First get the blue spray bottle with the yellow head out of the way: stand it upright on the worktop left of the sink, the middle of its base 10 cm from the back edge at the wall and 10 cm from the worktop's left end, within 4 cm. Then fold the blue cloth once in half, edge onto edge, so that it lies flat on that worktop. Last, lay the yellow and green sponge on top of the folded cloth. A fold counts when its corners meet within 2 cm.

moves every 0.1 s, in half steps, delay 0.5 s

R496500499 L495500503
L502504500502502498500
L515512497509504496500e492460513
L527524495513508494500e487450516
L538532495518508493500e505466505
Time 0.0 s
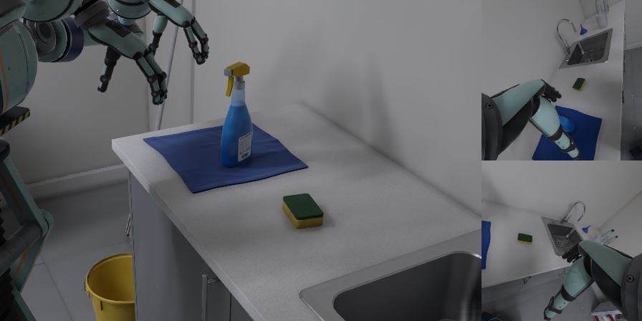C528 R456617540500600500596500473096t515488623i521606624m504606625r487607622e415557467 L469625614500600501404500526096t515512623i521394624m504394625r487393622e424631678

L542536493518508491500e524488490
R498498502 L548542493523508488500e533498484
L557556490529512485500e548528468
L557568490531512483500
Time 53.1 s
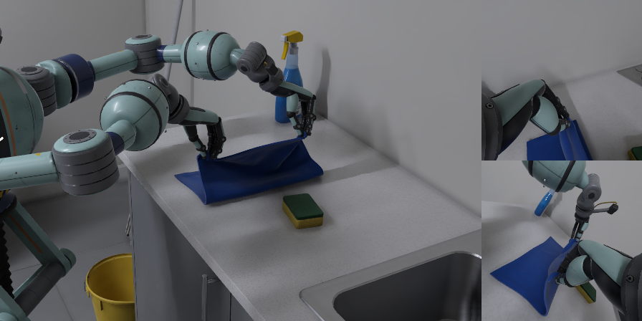C528 R486676594521598503577481561000t516542625i520558625m505555628r487548621e440631498 L545675626523588459412500452000t516468624i522452625m505455624r487453622e434644674

R487536518503498496500e501554506 L488536522491500494500e511510494
R488528512 L489528518492500497500e509504496
R493512507 L492512509t502478492i502514494m500505497
R496504501 Lt502480493i502513494
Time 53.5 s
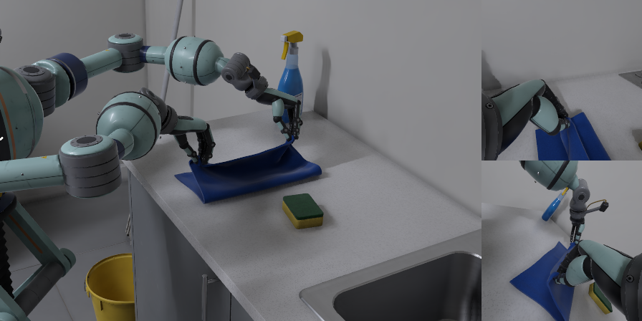C528 R481685604526596508574475562000t516542625i520558625m505555628r487548621e440640503 L540683635528581448412500452000t516468624i519452625m505455625r487453622e424645680

L496500499
Lm501504498
Li494511495
hold
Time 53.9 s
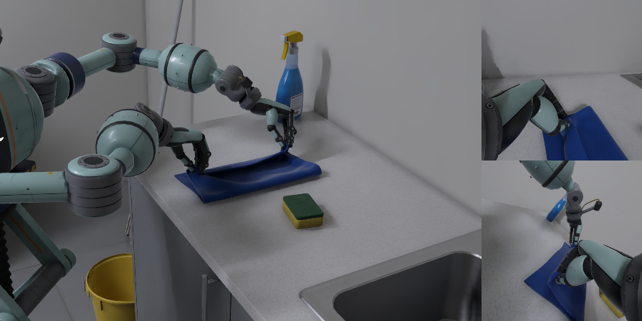C528 R480692607527596510573473563000t516542625i520558625m505555628r487548621e440646505 L538690639531576443412500452000t515468624i517452625m504455625r487453622e420646682

hold
R498498500
hold
R498500500
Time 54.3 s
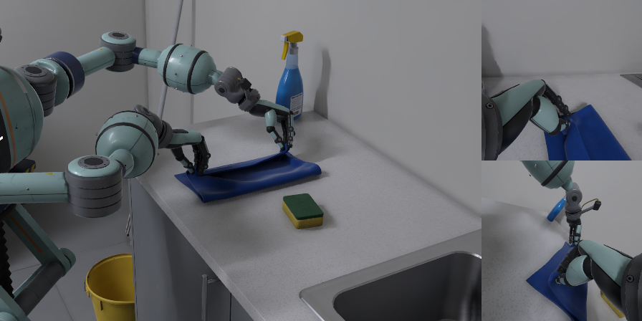C528 R480693607527596510573473563000t516542625i520558625m505555628r487548621e440646505 L538691639530577443412500452000t517467624i525453625m504455624r487453622e420646682

R498500500
hold
R496498499t505538479i500480491m500486492r500503501 Lt500485495i497509496m500500499r500497501
R494498497t501512493i501498497m499504497r499517503 L498498502t499500499i500492501m500486502r499484502
R494498497t500479500i502519500m500523500r499527502 L500498502t499517501i501470503m500467503r497465502
R494500499t500468500i502524500m501528500r500527500 L502498502t499524501i501467501m500466502r499468499
R494500499t499461500i501526500m502523499r501517498 L500500502t500523501i499474499m500478499r501480498
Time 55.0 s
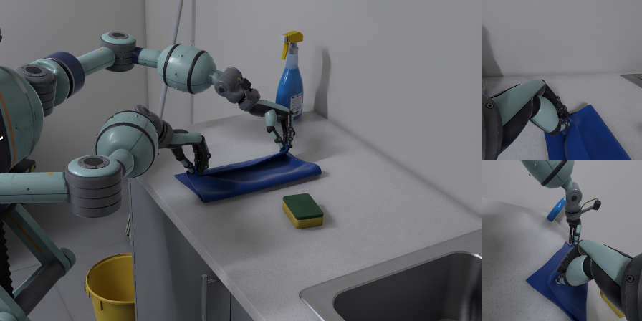C528 R480693607527596510573473563000t516542625i520558625m505555628r487548621e440646505 L538691639531577443412500452000t517467624i523452625m504455624r487453622e420646682

R492500499t499480499i500512500m501512498r501511498 L500500502t500512500i498488498m500489498r502492498
R494494499t500494499i500503500r501507499 L498494502t500504500
R496486501t500501500 L498482500
R496476499r500502500 L500468500502500500500
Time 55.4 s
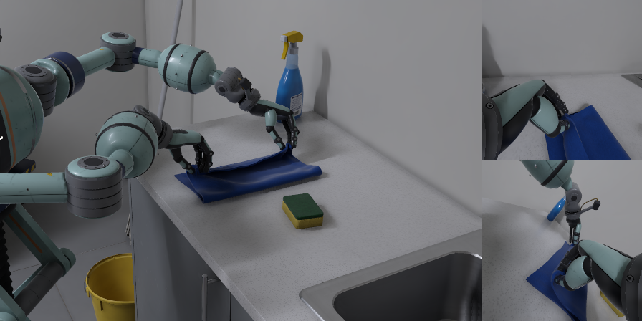C528 R479692606527596510573473563030t516528625i521573625m503573627r486573623e440646504 L538691639531577443412500452037t515480625i523427628m504427627r485423624e421646682

R492468497 L504456503504500501500
R489460492502500500500 L508450503511500506500
R488452488506500503500m500499500 L506450501520500512500
R491448484507500505500 L504450499526500515500
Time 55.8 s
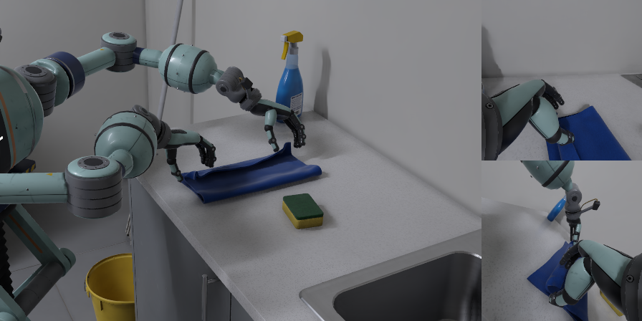C528 R479691606527596510573473563061t515509624i521585625m504585625r488584622e440646504 L539689639531577443412500452060t515491625i521416626m504416625r487416622e421646682

R493448482509500506500 L504452499528500515500
R493458484509498506500e501482464 L502462498524500513500
R496468487508500503500e499478471 L500472498519500509500e548490472
R495480495e499486482 L498484500511500506500
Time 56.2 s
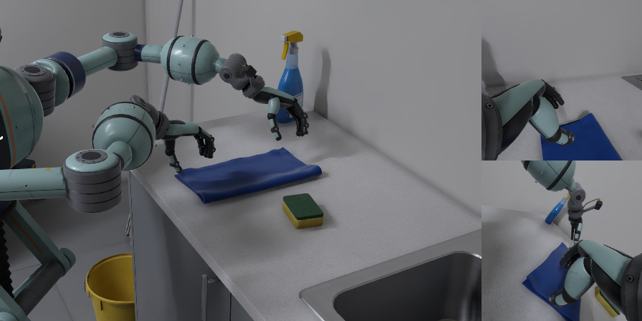C528 R477684605527596512573472562061t515509624i521585625m504585625r488585622e440641502 L540680640527582450412500452060t515491625i521416626m504416625r487416622e424645680

R496490499502500500500e500496488 L500488502
Re501506494 L498500502502500500500
hold
hold
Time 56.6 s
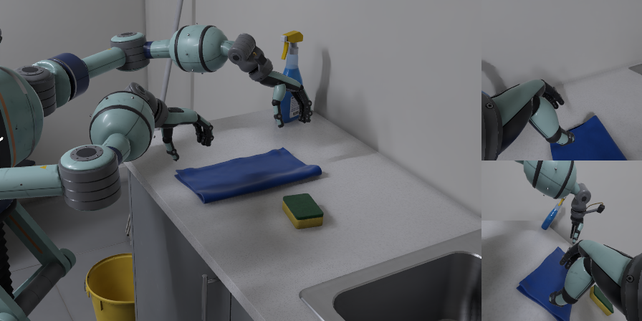C528 R477675601523596518574471561060t515509624i521585625m504584625r488585622e440636496 L541673640518592465412499452060t515491625i521416626m504416625r487416622e431643676

hold
R492496486500504502500 L497498485502502500500t500502500i500498500m500497500r500497500
R485492469500508502500 L498498467506502501500t500505500i500494500m500494500r500494500
R477486447498514502500 L499500441509504504500t500508500i500491500m500491500r500491500
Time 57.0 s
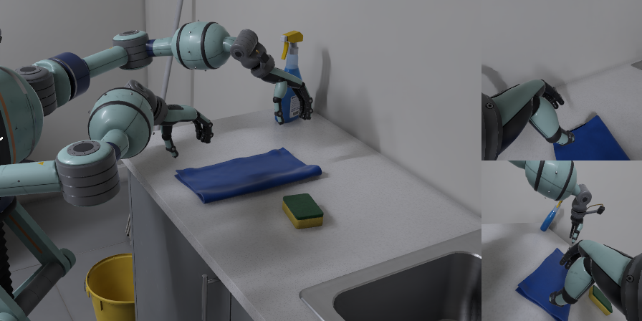C528 R477674601523596519574471560060t515509624i521585625m504584625r488585622e440634495 L541672640518593467412500452060t515491625i521416626m504416625r487416622e432642676

R473482426497520504500 L501500419511508506500t500510500i500490500m500490500r500490500
R468480409497524506500e491472427 L505500395515510507500t500511500i500490500m500489500r500489500
R466482398497524508500e484458422 L507500381519510508500t500509500i500492500m500491500r500491499
R464480394497526508500e479460417 L507502373521510508500
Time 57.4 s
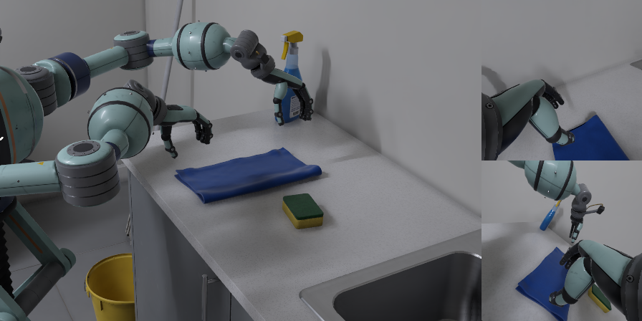C528 R475673598522596518576471558060t515509624i521585625m504584625r488585622e440634493 L541672638517593469412500453065t515493625i521413626m504413625r487413622e433642675

R463476392497528508500 L505502373521510508500
R462474394497528508500 L503504374519510508500
R462474396495528507500 L502504378519512508500e575488388
R465480404495524505500 L500510386517510507500e563486389
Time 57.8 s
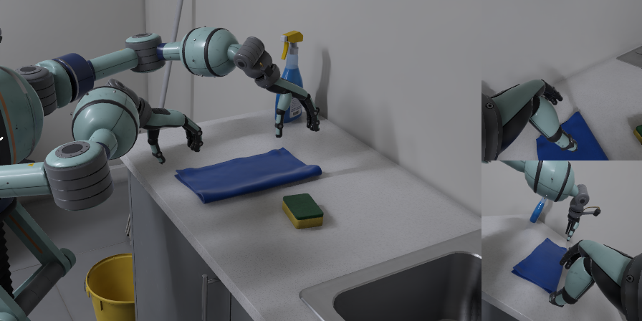C528 R470670580522597513585475546060t515509624i521585625m504584625r488585622e438626480 L542673617510597478409500459091t515506625i522400626m504400626r487400622e444640666

R469482413497522506500 L499518394515508507500
R478488433497518506500 L499534418509504504500
R486488457497512504500 L500542443504502501500
R491494484 L498542467
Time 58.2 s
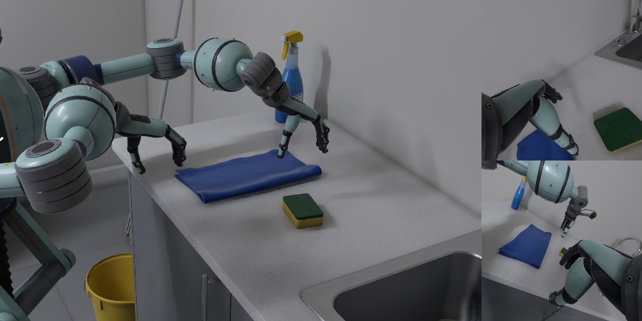C528 R462665557520598507594479528060t515509624i521585625m504584625r488585622e432619465 L544674591503600492406500466094t515508624i521400626m504398625r487397621e459638648

R494498499 L495532481
L496516491
hold
hold
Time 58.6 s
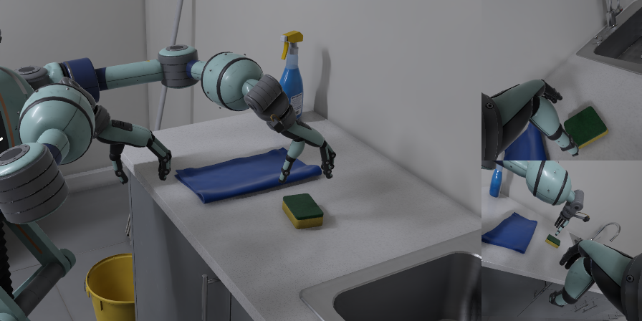C528 R458662542518598504597482516060t515509624i521585625m504584625r488585622e427617455 L544681573500600500405500469094t515508624i521400626m504398625r487397621e466638633

hold
hold
R498498502
L496498501
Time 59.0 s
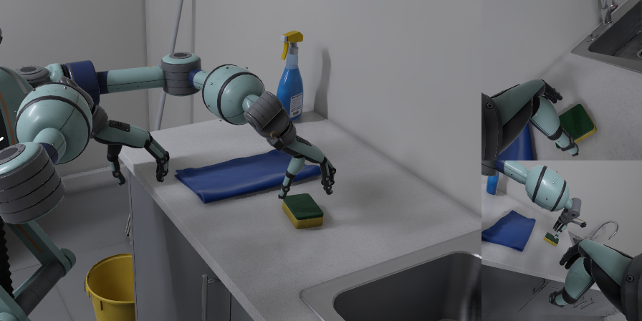C528 R458662542517598503597482516060t515509624i521585625m504584625r488585622e427616454 L544685570500600500405500470094t515508624i521400626m504398625r487397621e467640631

hold
L498498502
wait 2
L496498501
L496506501
L496522501
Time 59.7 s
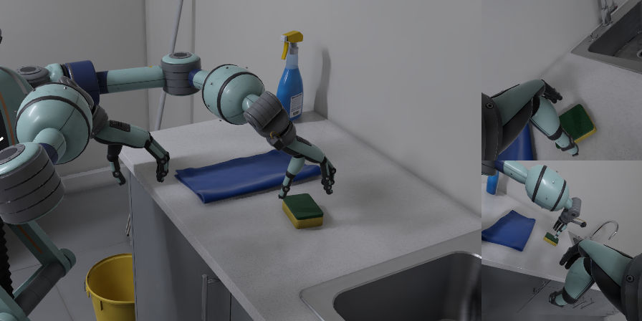C528 R458662542517598503597483516060t515509624i521585625m504584625r488585622e427616454 L544685570500600500405500470094t515508624i521400626m504398625r487397621e467640631

L495538503
L495550503
L495548503e508524479
L496536501e508516477
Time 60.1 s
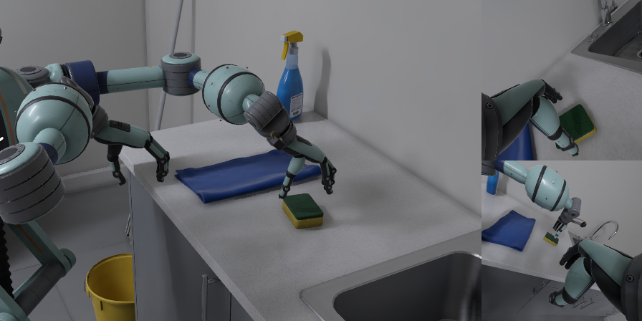C528 R458662542517598503597483516060t515509624i521585625m504584625r488585622e427616454 L544685571500600500405500470094t515508624i521400626m504398625r487397621e467640631

L496520501
hold
hold
hold
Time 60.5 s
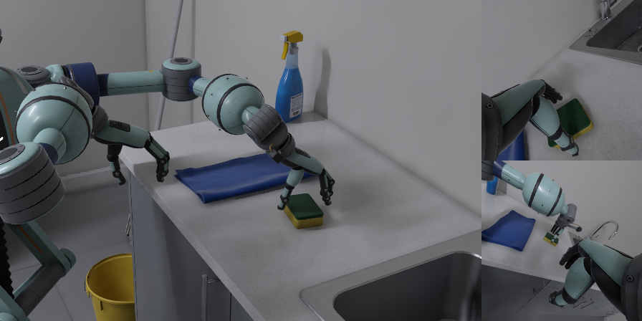C528 R458662542517598503597483516060t515509624i521585625m504584625r488585622e427616454 L544695571500600500405500470094t515508624i521400626m504398625r487397621e467645631

Lt500497500m500503500r500505500
Lt500493500i500503499m500507500r500508500
Lt500490500i500506499m500510500r500511500
Lt500490500i500508499m500511500r500511500
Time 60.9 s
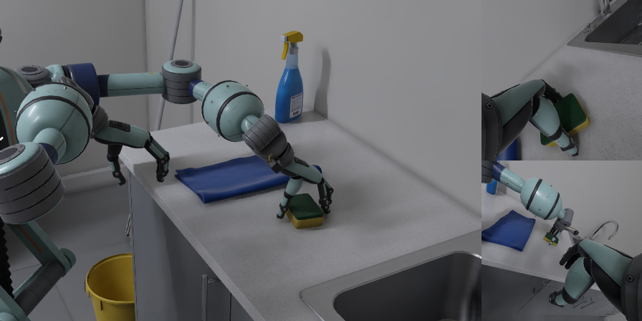C528 R458662542517598503597483516060t515509624i521585625m504584625r488585622e427616454 L544698571500600500405500470094t515508624i521400626m504398625r487397621e467645631

Lt500490500i500509500m500510500r500511500
Lt500489500i500510500m500510500r500511500
Lt500491500i500511500m500505500r500506500
Lt500497500i500504500m500505500r500505500
Lt500497500i500505500m500505500
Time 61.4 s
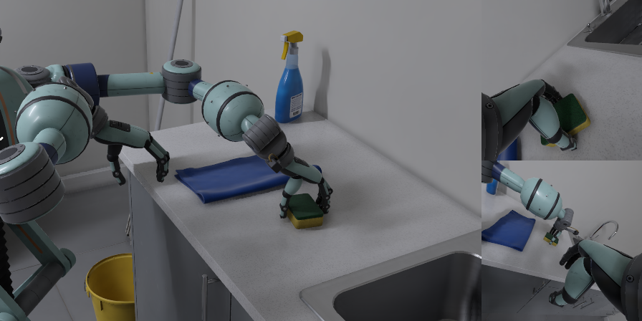C528 R458662542517598503597483516060t515509624i521585625m504584625r488585622e427616454 L544698571500600500405500470076t515498625i521406625m504408625r487409621e467645631

Lt500497500
hold
hold
Lt499496500
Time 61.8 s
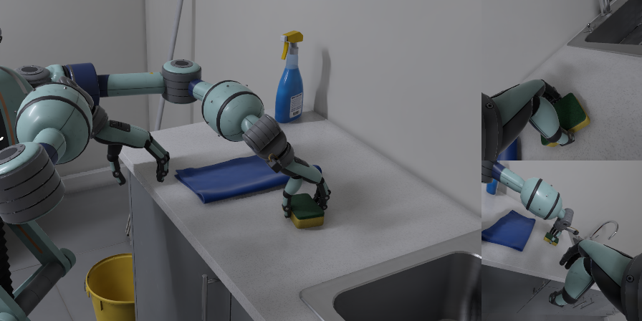C528 R458662542517598503597483516060t515509624i521585625m504584625r488585622e427616454 L544698571500600500405500470059t515490625i521417625m504417626r487418621e467645631

hold
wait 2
L496488499t500501500
L498472500t500494500i500504500m500503500r501504500
L495450503t501487499i499507499m500504499r501506500
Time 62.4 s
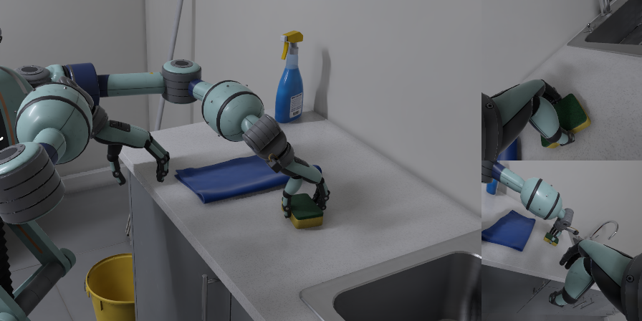C528 R458662542517598503597483516060t515509624i521585625m504584625r488585622e427616454 L544698571500600500405500470057t515491625i521419625m504420626r487419621e467645631

L492428511t501480498i499510499m500506499
L475432534500496500500t501481498i500510499m500506499r500505500
L451456568500492500500t500486498m500506499r500506500
L432482593500490500500t499492499m500506499r500507500e467494571
L426492602500490500500t499495500i500505500r500507500
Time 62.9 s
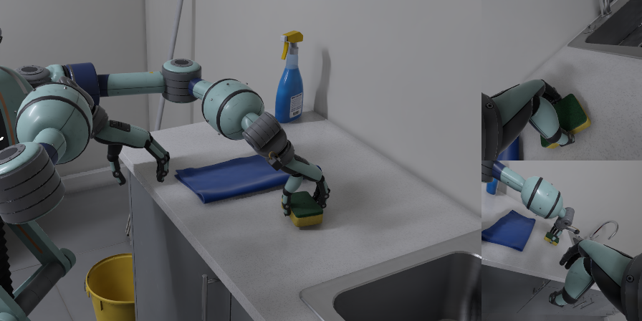C528 R458662542517598503597483516060t515509624i521585625m504584625r488585622e427616454 L544694571500600500405500470056t515491625i521420626m504421626r487421621e467643632

L426498602500490502500t499497500i500503500r500506500
L427502599500488502500m500503500r500505500
L428504597500488502500t499496499r500505499
L428502597502490502500t499496499i500502500
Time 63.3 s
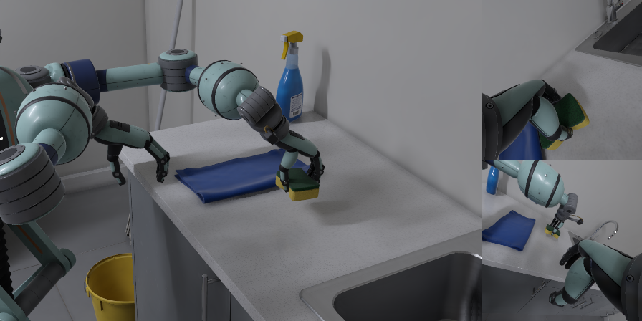C528 R458662541517598503597483516060t515509624i521585625m504584625r488585622e427616454 L537683581501600500406500466041t516481624i521426625m504425625r487425622e461639644

L438512582502492502500
L459532556500494502500t499495500
L480546529i500502500m501501500
L494546511
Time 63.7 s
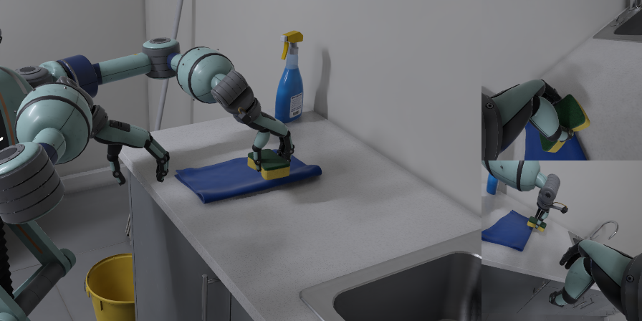C528 R458662542517598503597483516060t515509624i521585625m504584625r488585622e427616454 L522683602501600500409501459043t516485625i521426625m503427625r487429622e447641663

L499536504
L498526502500498500500e521504486
L496514501t499494500e521500486
hold
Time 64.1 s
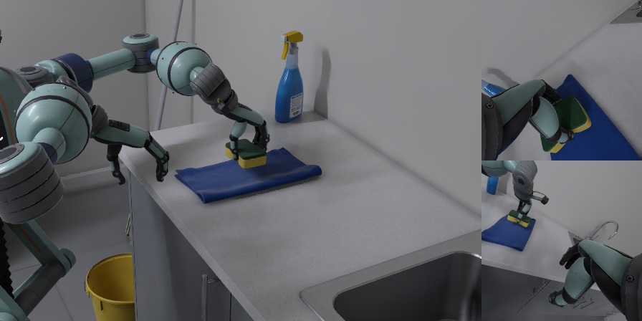C528 R457662542517598503597482516060t515509624i521585625m504584625r488585622e427616454 L512688617500600500411500454046t516488624i521426626m503427625r487430622e436643673

hold
L498500500
hold
Lt500496500i500499500m500499500r501500500
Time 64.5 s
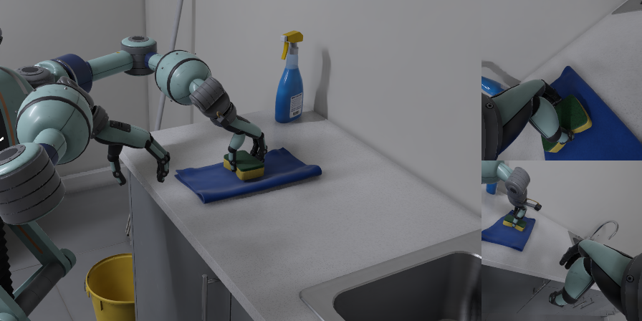C528 R458662542517598503597483516060t515509624i521585625m504584625r488585622e427616454 L512695617500600500412499453047t516488625i521426626m504427626r487430622e436644673

L498500502t499504501i500489501m500489501r500488502
Lt499514500i500479500m500478500r500478501
Lt499516499i500478499m500478499r500474499
Lt500513499m500483499r500480498
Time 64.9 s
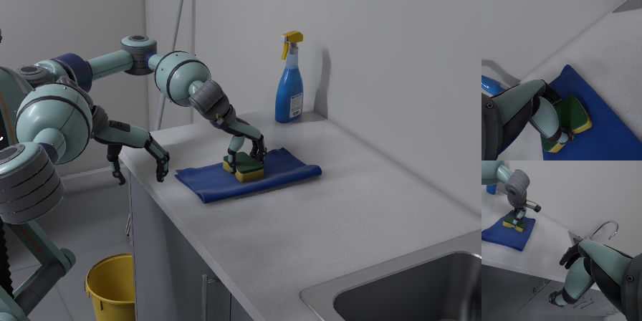C528 R458662542517598503597483516060t515509624i521585625m504584625r488585622e427616454 L512696617500600500412500453048t515489625i521426626m504427626r487430622e436644673

Lt500506499m500492499
Lr500497499
hold
hold
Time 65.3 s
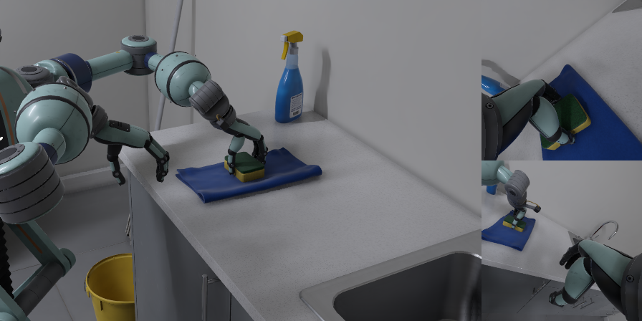C528 R458662542517598503597483516060t515509624i521585625m504584625r488585622e427616454 L512696617500600500412500453073t515498625i521410627m504411626r487414624e436644673

hold
hold
hold
hold
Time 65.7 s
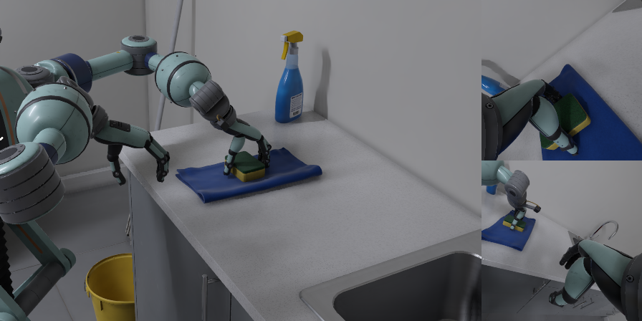C528 R458662542517598503597483516060t515509624i521585625m504584625r488585622e427616454 L512696617500600500412500453092t515507624i521400625m504400625r487399622e436644673

hold
L498492500
L498480500
L498462502
L496444501
L492428499
L485420495
L475416489
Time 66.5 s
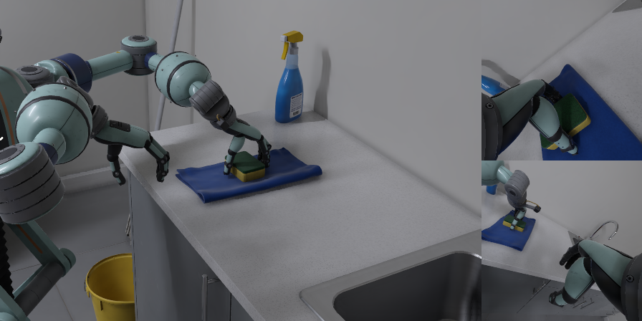C528 R458662542517598503597483516060t515509624i521585625m504584625r488585622e427616454 L512695617500600500412500453092t515507624i521400625m504399625r487399621e436644673

L465416479
L458422474e524472480
L456430474
L461442479
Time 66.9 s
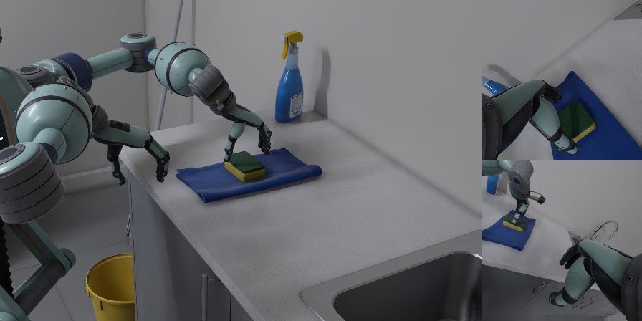C528 R458662542517598503597483516060t515509624i521585625m504584625r488585622e427616454 L511683617500600500412500453092t515507624i521400625m504399625r487399621e436641673

L470460486
L481476492
hold
L496496499
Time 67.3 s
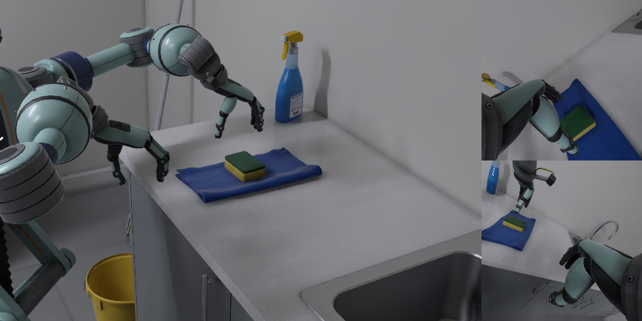C528 R458662542517598503597483516060t515509624i521585625m504584625r488585622e427616454 L504666613500600500412500453092t515507624i521400625m504399625r487399621e437636671

hold
hold
hold
hold
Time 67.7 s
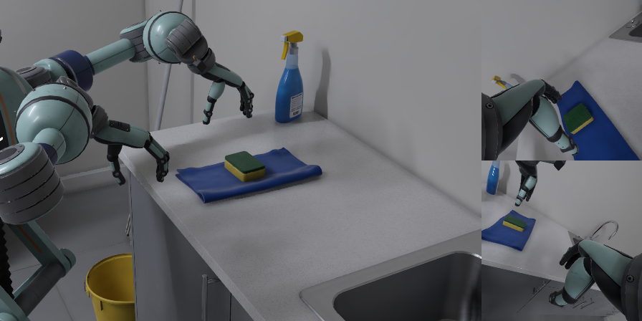C528 R458662542517598503597483516060t515509624i521585625m504584625r488585622e427616454 L499658610500600500412500453092t515507624i521400625m504399625r487399621e438634670

hold
hold
hold
hold
